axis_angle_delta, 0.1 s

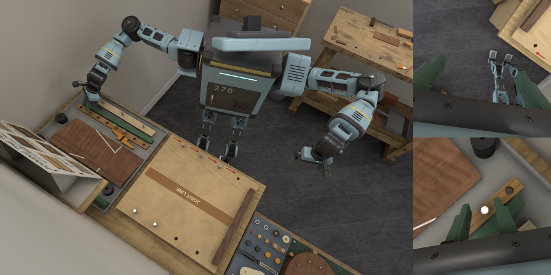R 209 -774 90, 36 -43 -83, -77 -64 -1, 36. L 415 351 321, 0 0 -100, 0 -100 0, 110. Base. Camera 891 -70 1267, -48 -1 -88, -18 98 9

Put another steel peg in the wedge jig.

right position: 0.0 0.0 -1.0
left position: 0.0 0.0 0.0
base: 0.0 0.0 0.0
